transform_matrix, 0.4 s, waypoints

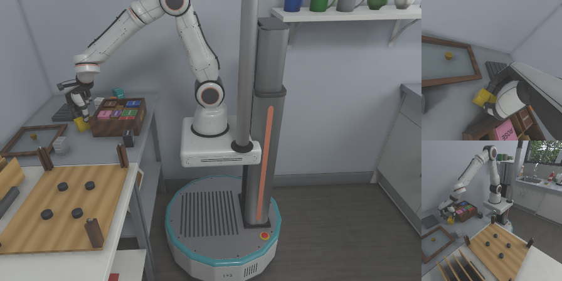R 631 -69 843, -1 0 -100, 73 -68 0, 28, tips 21 40 176, 33 90 178, 9 90 178, -14 57 91, -30 55 82. Base. Camera 100 1063 1441, -3 -83 -55, -100 5 -1
matrix: 0.681 0.732 -0.006 0.631 0.732 -0.681 -0.001 -0.069 -0.005 -0.004 -1.000 0.843; gripper: 0.028; thumb: 0.021 0.040 0.176; index: 0.033 0.090 0.178; middle: 0.009 0.090 0.178; ring: -0.014 0.057 0.091; little: -0.030 0.055 0.082
base: 0.000 0.000 0.000

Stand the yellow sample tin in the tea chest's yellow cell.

matrix: 0.685 0.729 -0.006 0.628 0.729 -0.685 -0.001 -0.070 -0.005 -0.004 -1.000 0.894; gripper: 0.013; thumb: 0.023 0.063 0.170; index: 0.032 0.079 0.175; middle: 0.009 0.079 0.174; ring: -0.014 0.057 0.085; little: -0.029 0.056 0.077
